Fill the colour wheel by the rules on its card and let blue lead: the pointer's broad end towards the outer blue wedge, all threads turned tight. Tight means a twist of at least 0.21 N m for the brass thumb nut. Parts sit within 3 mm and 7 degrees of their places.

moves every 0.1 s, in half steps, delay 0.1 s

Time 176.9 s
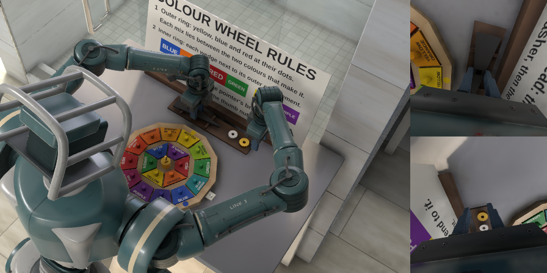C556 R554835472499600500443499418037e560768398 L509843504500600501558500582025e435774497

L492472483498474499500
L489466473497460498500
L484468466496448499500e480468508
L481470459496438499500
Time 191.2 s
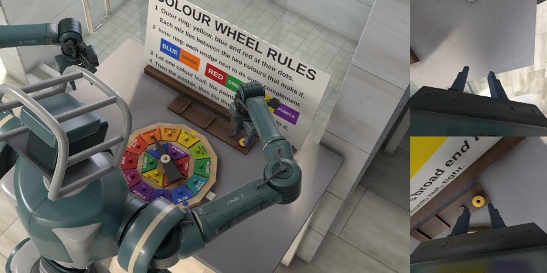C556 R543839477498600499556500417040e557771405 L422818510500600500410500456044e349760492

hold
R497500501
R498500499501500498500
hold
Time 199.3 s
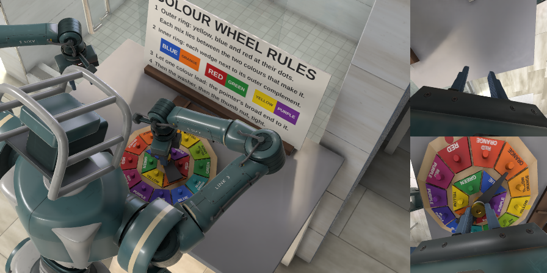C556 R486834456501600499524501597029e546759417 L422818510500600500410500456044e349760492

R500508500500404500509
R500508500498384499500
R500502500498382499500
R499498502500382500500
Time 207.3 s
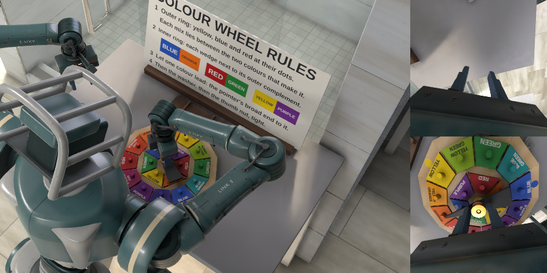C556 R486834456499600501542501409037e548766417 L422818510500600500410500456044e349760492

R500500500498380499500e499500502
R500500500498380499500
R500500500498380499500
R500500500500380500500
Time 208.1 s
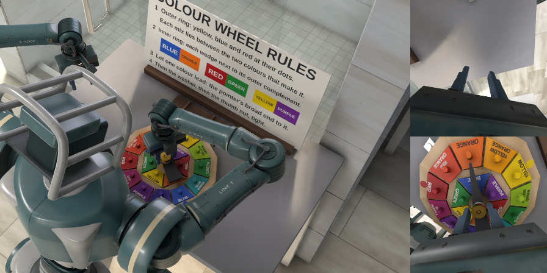C556 R486834456499600499583501556037e548768417 L422818510500600500410500456044e349760492

hold
hold
R500500500502548501481
R500500500502598501500
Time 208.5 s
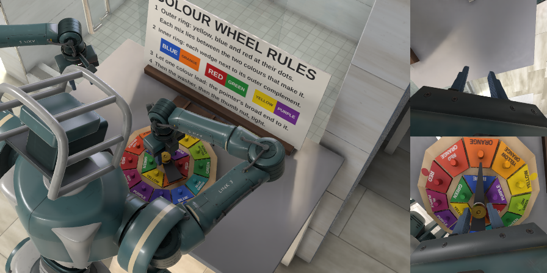C556 R486834456500600499576501565037e548767417 L422818510500600500410500456044e349760492

R500500500500618500500
R498500499500618500500e501492498
R498500499502620501500
R498500499502618501500
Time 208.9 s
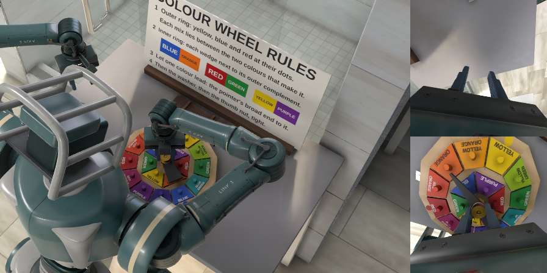C556 R486834456499600500600501493029e548767417 L422818510500600500410500456044e349760492

R498500499502618501500
R498500499502620501500e497490501
R497500501502618501500
R497500501502618501500
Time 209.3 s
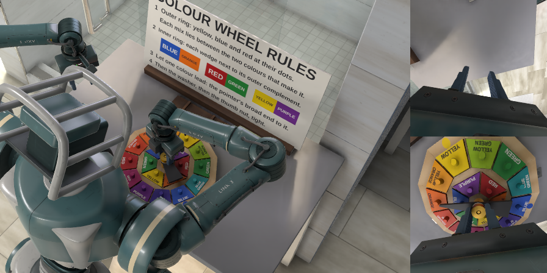C556 R486834456500600500559500419028e548766417 L422818510500600500410500456044e349760492

R497500501503620502500
R497500501503620502500
R497500501504620501500e496492502
R496500502504620501500
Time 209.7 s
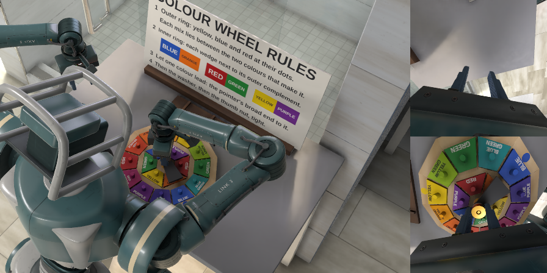C556 R486834456500600500475500403028e548765417 L422818510500600500410500456044e349760492

R496500502504620501500
R498500503503618499500e495492504
R498500503503618499500
R499500502503618499500
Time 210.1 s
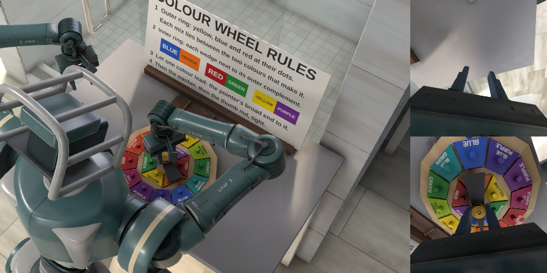C556 R486834456500600500410500457028e547764417 L422818510500600500410500457044e349760492

R499500502503618499500
R499500502503618499500e492488504
R501500503503620499500
R501500503503620499500
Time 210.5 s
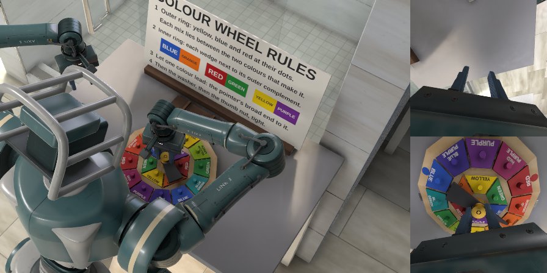C556 R486834456501600499409501541028e547762417 L422818510500600500410500456044e349760492

R501500503501618498500
R502500501500620500500e493490503
R502502501502620501500
R502502501503612499500
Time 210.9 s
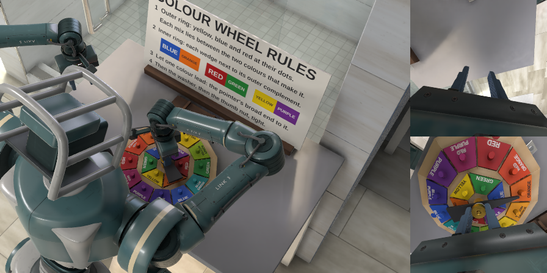C556 R486835456500600499474501596028e546761418 L422818510500600500410500456044e349760492

R500500500501570498500
R500500500500526500500
hold
hold
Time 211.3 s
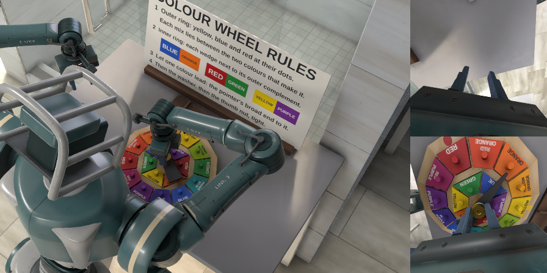C556 R486835456500600499527501596028e546760418 L422818510500600500410500456044e349760492

R500500500500450500510
R500500500500402500509
R500500500500384500500
R500500500498380499500e499502502
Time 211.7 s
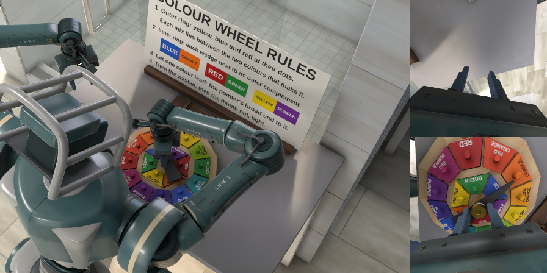C556 R486835456500600499493501600037e546761418 L422818510500600500410500456044e349760492

R500500500498380499500
R500500500500382500500
R500500500500380500500
R502500501500382500500
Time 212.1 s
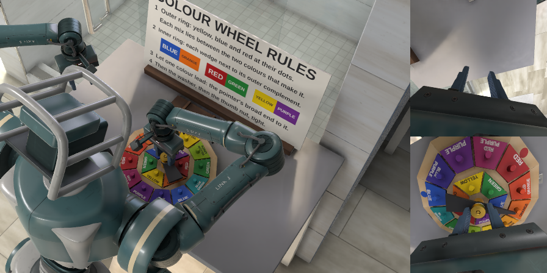C556 R486835456501600500419501558037e547762418 L422818510500600500410500456044e349760492

R502500501498382499500
R500500500498382499500e500500500
R500500500500382500500
R500500500500382500500
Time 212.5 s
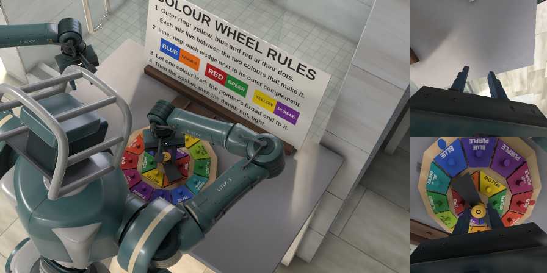C556 R486835456501600500403501474037e547763417 L422818510500600500410500456044e349760492

R500502500500380500500
R499500502498380499500
R500500500498380499500e500500500
R500500500500382500500
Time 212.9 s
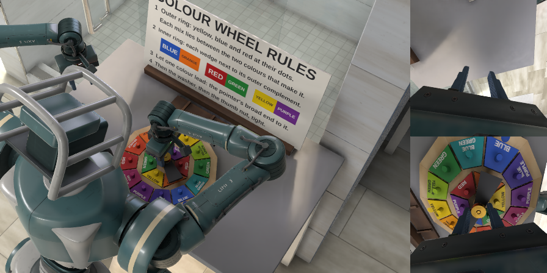C556 R486835456500600501458501409037e548765417 L422818510500600500410500456044e349760492

R500500500500382500500
R498500499500380500500
R500500500498380499500
R500500500498380499500
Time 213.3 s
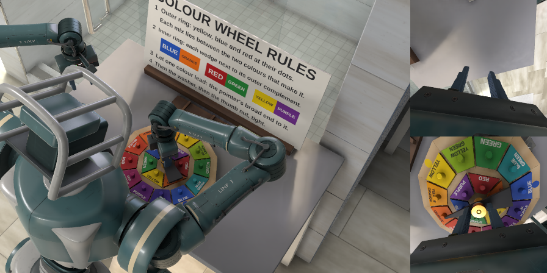C556 R486835456499600501543501410037e548766417 L422818510500600500410500456044e349760492

R500500500498380499500e499500502
R498500499500380500500
R500500500500380500500
R500500500498380499500
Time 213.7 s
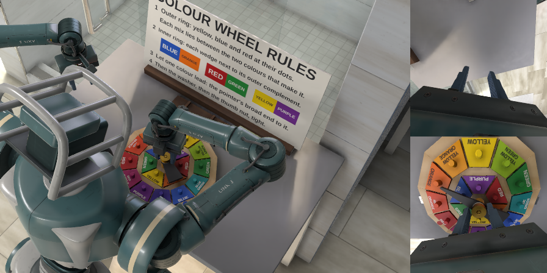C556 R486835456499600500597501475037e548767417 L422818510500600500410500456044e349760492

R500500500498382499500
R500500500500388500500e500498500
R500500500500430500500
R501500498501474498500
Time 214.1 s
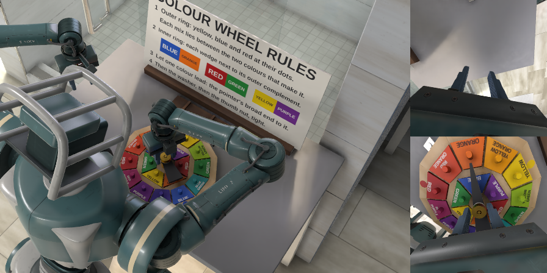C556 R486835456499600499582501557037e548768417 L422818510500600500410500456044e349760492

hold
R500500500500500500500
hold
R500500500500508500481
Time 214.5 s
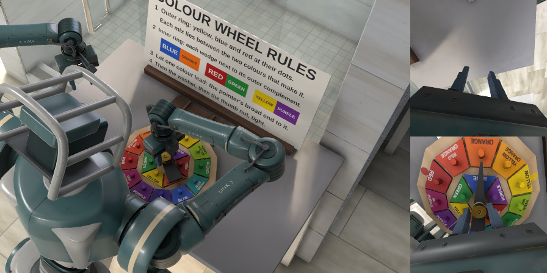C556 R486835456500600499575501566037e548767417 L422818510500600500410500456044e349760492

R500500500500548500500
R500500500500592500500
R498500499502614501500
R498500499502618501500
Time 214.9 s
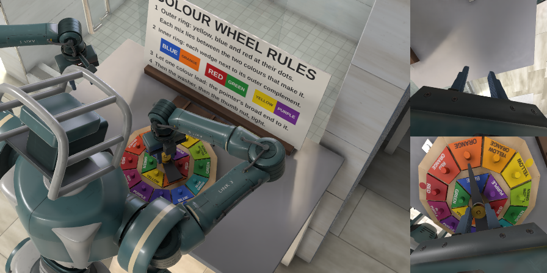C556 R486835456500600499593501537029e548767417 L422818510500600500410500456044e349760492

R498500499502620501500e501494498
R498500499501620503500
R498500499501618503500
R497500501501618503500e497492501
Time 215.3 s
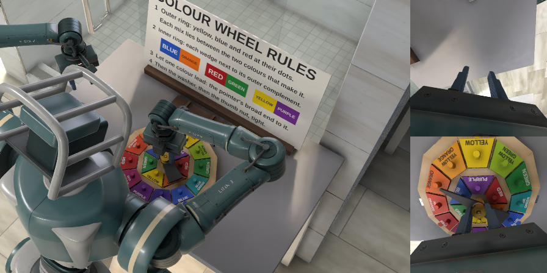C556 R486835456500600500588500452029e548767417 L422818510500600500410500456044e349760492

R497500501502618501500
R497500501503618502500
R497500501503620502500
R497500501503620502500
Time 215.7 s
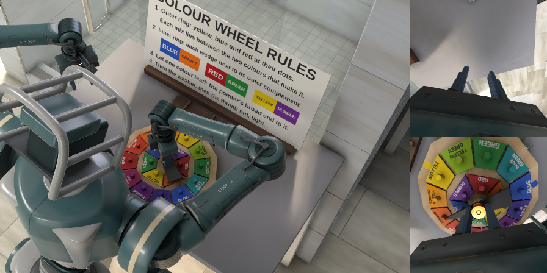C556 R486835456500600500520500402029e548765417 L422818510500600500410500457044e349760492

R497500501503620502500e497492501
R497500501504620501500
R499500502503620499500
R499500502503620499500
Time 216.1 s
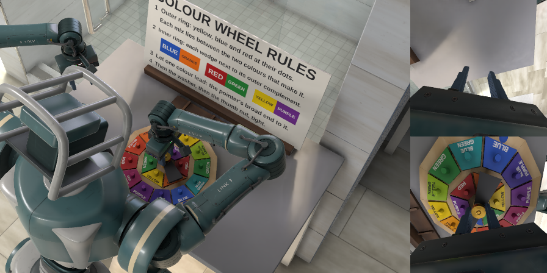C556 R486835456500600500437500422029e548764417 L422818510500600500410500456044e349760492

R499500502503620499500
R499500502503620499500e496490502
R499500502503618499500
R499500502503618499500
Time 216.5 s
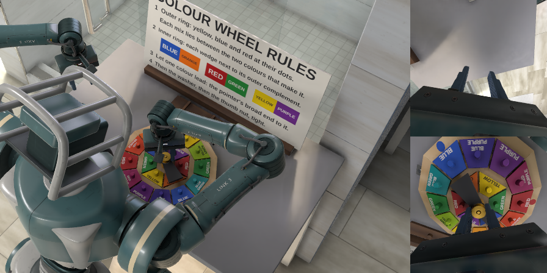C556 R486835456501600499400501499029e547763417 L422818510500600500410500456044e349760492

R499500502503620499500
R499500502503620499500e496490502
R499500502503618499500
R500500500502618501500
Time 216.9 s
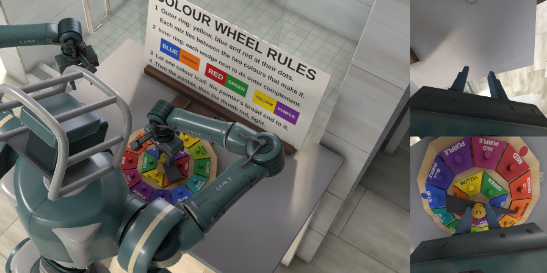C556 R486835456501600499435501576029e547762418 L422818510500600500410500456044e349760492

R500500500502618501500
R500500500502612501500e499486497
R500500500500570500500
R500500500500526500500
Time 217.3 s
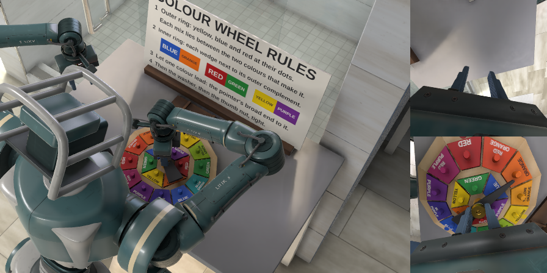C556 R486835456500600499515501599029e546760418 L422818510500600500410500456044e349760492

hold
hold
R500500500500450500510
R500500500500402500509
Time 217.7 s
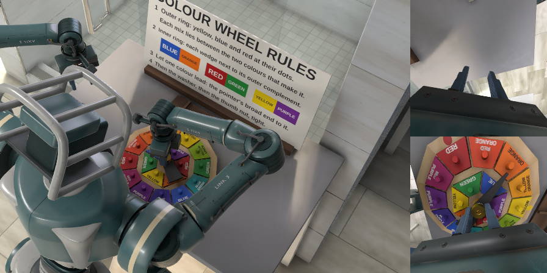C556 R486835456500600499526501596028e546760418 L422818510500600500410500456044e349760492

R500500500498384499500
R500500500498382499500
R500500500500380500500
R502500501500380500500
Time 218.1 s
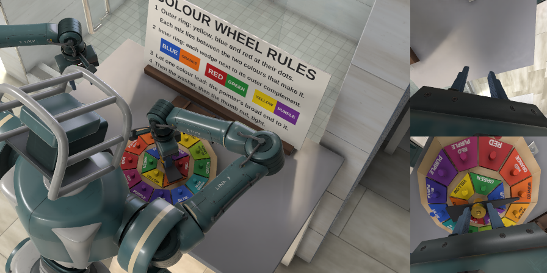C556 R486835456501600499451501587037e546762418 L422818510500600500410500456044e349760492

R502500501498382499500e500500500
R500500500498382499500
R500500500500380500500
R500500500500380500500
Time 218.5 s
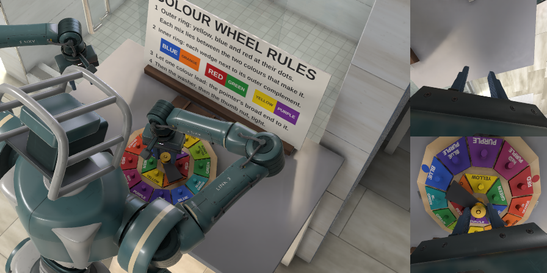C556 R486835456501600500402501518037e547763418 L422818510500600500410500456044e349760492

R500500500500382500500
R500500500498382499500e500502500
R500500500498382499500
R499500502500380500500
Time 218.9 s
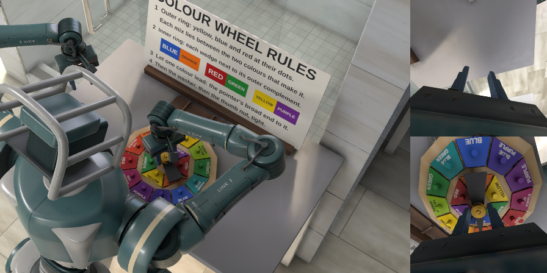C556 R486835456501600501424501435037e548764417 L422818510500600500410500456044e349760492

R500502500500380500500
R500500500498382499500
R500500500498382499500e500500500
R498500499498382499500
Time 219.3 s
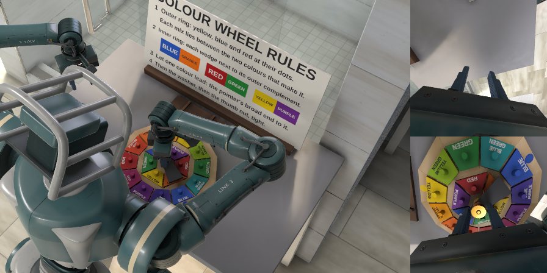C556 R486835456500600501501501400037e548766417 L422818510500600500410500456044e349760492

R500500500500382500500
R500500500500380500500
R500500500498382499500
R500500500498382499500e499502502
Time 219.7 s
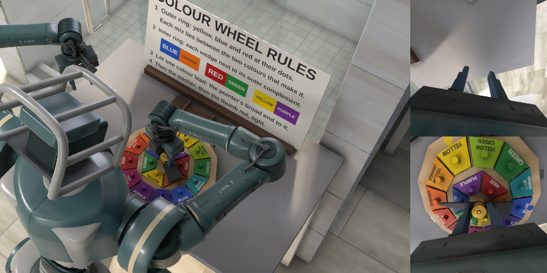C556 R486835456499600501577501437037e549767417 L422818510500600500410500456044e349760492

R500500500498380499500
R500500500500380500500
R498500499500382500500
R500500500498390499500e499496502
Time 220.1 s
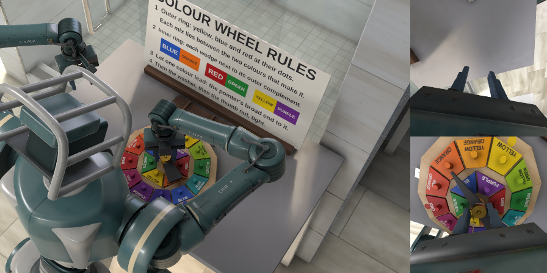C556 R486835456499600499598501519037e548768417 L422818510500600500410500456044e349760492

R500500500498430499500
R500500500500472500500
hold
hold
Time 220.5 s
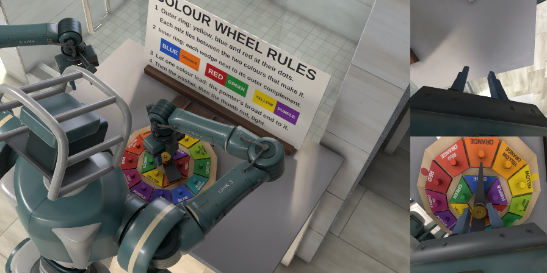C556 R485835456499600499575501566037e548767417 L422818510500600500410500456044e349760492

R500500500500550500481
R500500500500598500500
R500500500500618500500
R498500499502618501500
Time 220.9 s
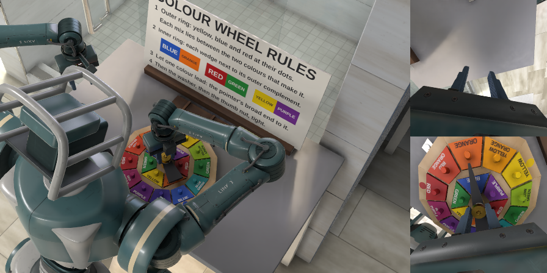C556 R486835456499600499593501537029e548767417 L422818510500600500410500456044e349760492

R498500499502620501500e502490497
R498500499502620501500
R498500499502618501500
R497500501502620501500
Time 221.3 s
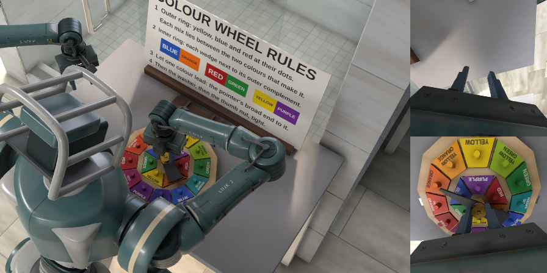C556 R486835456499600500588501452029e548766417 L422818510500600500410500456044e349760492

R497500501502620501500
R497500501502618501500
R497500501503618502500e497492501
R497500501503620502500
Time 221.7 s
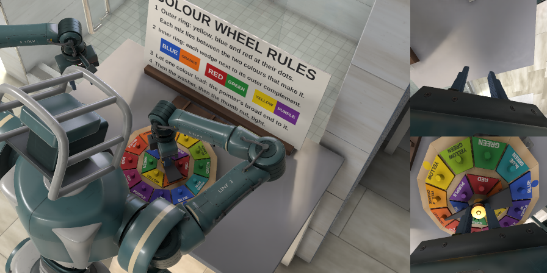C556 R486835456500600500520500402028e548766417 L422818510500600500410500457044e349760492

R497500501504620501500
R497500501504620501500
R499500502504620501500e496494502
R499500502503618499500
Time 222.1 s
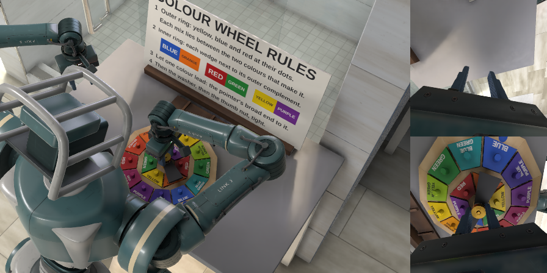C556 R486835456500600500437500423029e548765417 L422818510500600500410500456044e349760492

R499500502503620499500
R499500502503620499500e496490502
R499500502503622499500
R501500498498470499500
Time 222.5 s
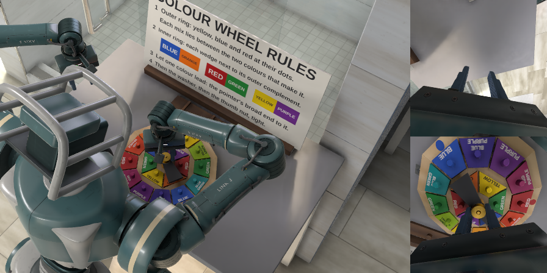C556 R486835456500600500400500498029e547764417 L422818510500600500410500456044e349760492

R499500497498420499500
hold
R500500500
hold
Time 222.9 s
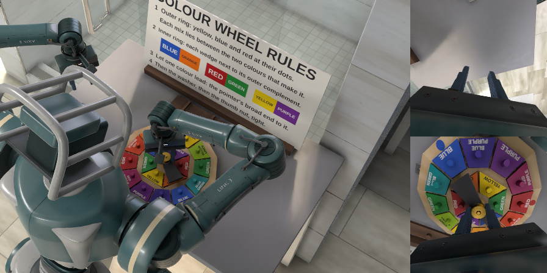C556 R486835456500600500401500485029e548764417 L422818510500600500410500456044e349760492

R499500502500504500500
R499500502500514500500
R499500502500526500500
R500500500500532500500
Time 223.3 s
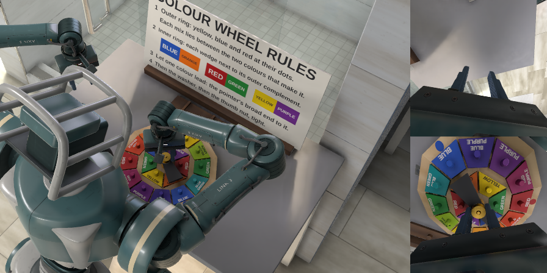C556 R486835456500600500400500490029e548764417 L422818510500600500410500456044e349760492

R500500500500534500500
R500500500500534500500
R500500500500530500500
hold
